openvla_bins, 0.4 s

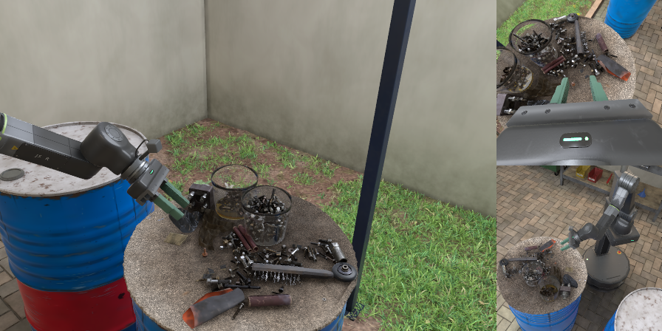R -159 99 988, 71 66 25, -14 47 -87, 40. Camera 1620, 2 -88 -48

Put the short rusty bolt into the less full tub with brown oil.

145 167 167 128 121 126 93
